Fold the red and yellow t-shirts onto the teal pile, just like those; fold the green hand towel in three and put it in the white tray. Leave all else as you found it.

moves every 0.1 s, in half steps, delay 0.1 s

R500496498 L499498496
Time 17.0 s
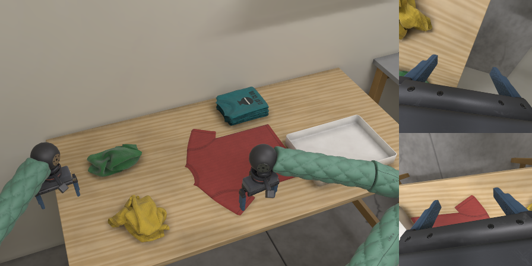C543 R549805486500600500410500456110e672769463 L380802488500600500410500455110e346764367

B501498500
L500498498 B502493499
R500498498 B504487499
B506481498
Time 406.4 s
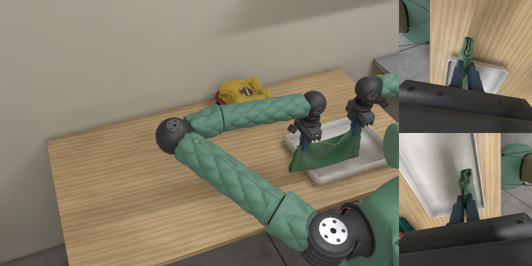C543 R655798565500600500535500406007e780736571 L603798545500600500464500593011e485739500

B496454500
B497459500
B497463499
B497468500
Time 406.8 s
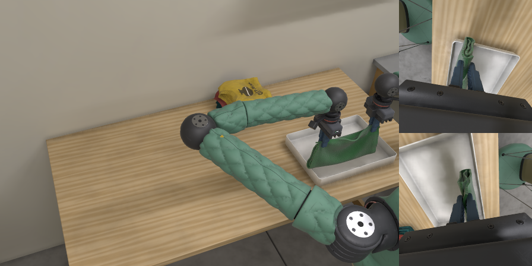C543 R673798570500600500535500406007e798736576 L620798550500600500465500593011e503739504

B498473500
B498478500
B499485500
B499490500
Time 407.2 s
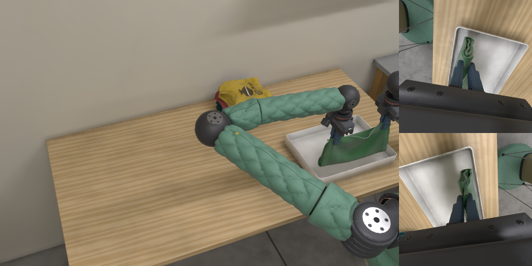C543 R682798572500600500535500406007e807736578 L630798552499600500465500594011e512739507

hold
hold
hold
hold
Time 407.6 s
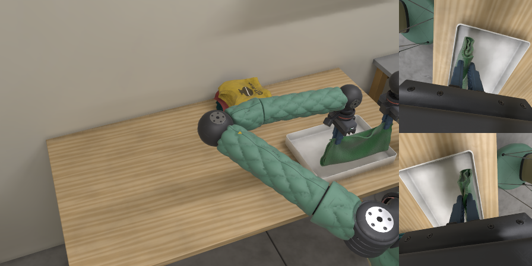C543 R683798572500600500535500406007e808736578 L630798552500600500465500594011e513739507

hold
hold
hold
hold
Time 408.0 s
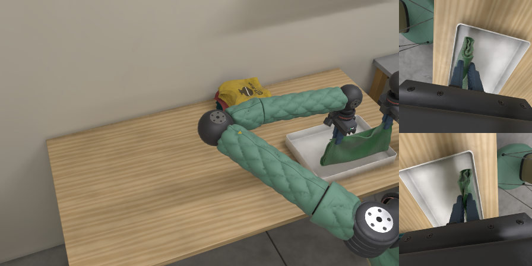C543 R683798572500600500534500406007e808736578 L631798553500600500465500594011e514739508

hold
R500506498500500500500 L499506496
R502514500 L500514498
R502524500 L502524500
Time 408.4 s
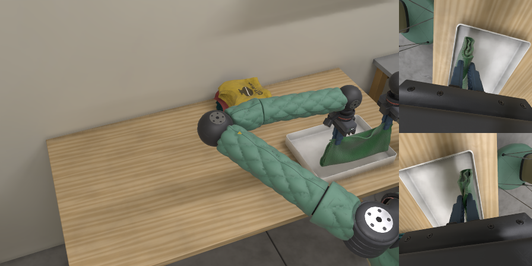C543 R683799572500600500535500406007e808737578 L630799552500600500465500594011e513740508

R502528500500500500500 L502530500
R502534500 L502536500
R502536502 L500536500
R500538502 L500538502500500498500
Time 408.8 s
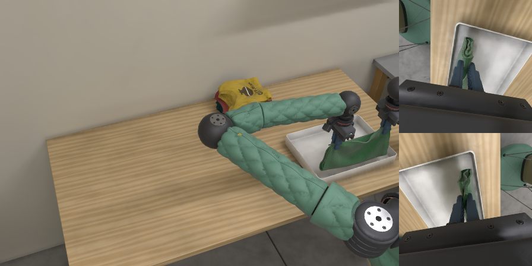C543 R684807573500600500535500406007e809741579 L631807553500600500465500593011e514744509

R498538502500500498500e490516510 L499540504
R495540507498500498500e482516512 L496540509496500499500
R491534514493500497500 L493532514493500497500
R488526521491500498500 L490526521491500496500
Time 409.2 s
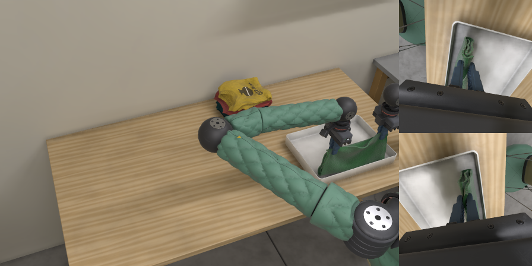C543 R683816575501600497535497407007e807744581 L631816555501600497464503593011e514750510

R488518527489500496500 L486518528491500496500e501520504
R486514532487500495500 L485514532489500494500e503516505
R485512534487502495500 L485512534487500495500
R485514534486502493500 L485516534485500495500
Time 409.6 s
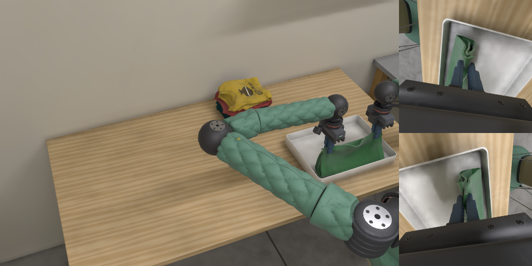C543 R680820582504599488535487407007e802746584 L628820563505599488465513593011e514754511

R485516534484500493500 L486518532487500495500
R486520532484500493500 L486522532486500493500
R488522527487500495500 L488522529486500493500
R487524525487500495500e462514521 L488522527485500495500
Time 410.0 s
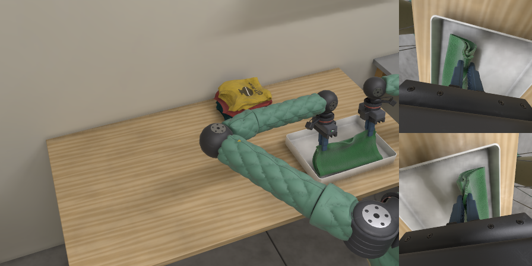C543 R677825590509597477534475409007e796750588 L625825570509597477466525591011e515759513

R489526525487500495500 L489526525487500495500
R489528525487500495500 L489530523487500495500
R491530523487500495500 L489530523487500495500
R490530521487500495500 L490532521487500495500e519528520
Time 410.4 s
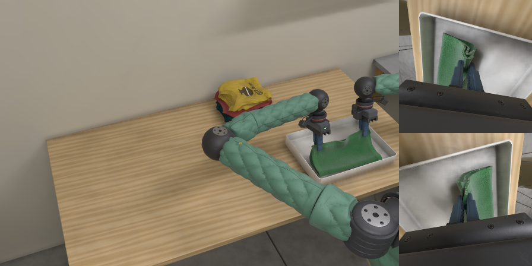C543 R675832596513593466533463413007e790753591 L622832576513593465467537587011e518765516

R492532518487500495500 L492532518489500496500e516528517
R493530514491500496500 L495528513491500496500e513528513
R494526510493500497500 L494528510493500495500e516528515
R495520505495500497500 L495520507495500497500
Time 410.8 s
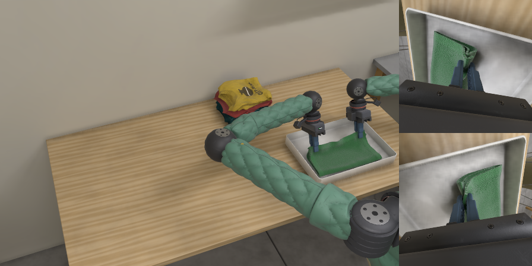C543 R674839599515590459532456416007e785757593 L621839580516590459469544584011e520769518

R497512505495500497500 L497512503496500499500
hold
hold
L500498498
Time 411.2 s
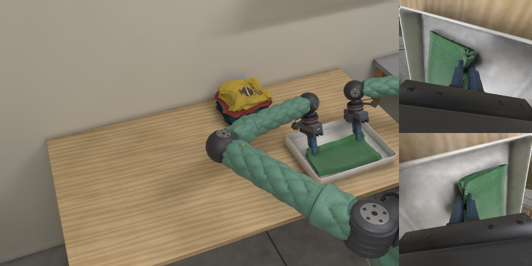C543 R674840600516589458532455417007e784758594 L621840580516589457469545583011e520771519

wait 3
R500498498
L502498498
hold
hold
